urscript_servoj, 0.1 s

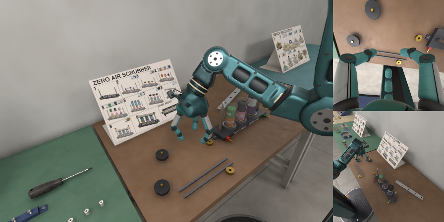R joints -20 -15 129 29 -88 135, 290 130 952, 0 -2 -100, -33 -94 2, 63, tips 0 -40 152, 35 20 152, -34 20 152. Torso joints 811. Base. Camera -55 435 1336, 72 -44 -53, -56 -83 -8
servoj([-0.3499, -0.2590, 2.2595, 0.5049, -1.5289, 2.3619])
rq_move(146)
set_thumb([0.000, -0.040, 0.152])
set_index([0.035, 0.020, 0.152])
set_middle([-0.034, 0.020, 0.152])
set_torso([0.811])
set_base([0.000, 0.000, 0.0000])

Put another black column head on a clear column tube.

servoj([-0.5566, -0.2070, 2.0674, 0.5074, -1.3737, 2.3362])
set_base([0.000, 0.000, 0.0002])
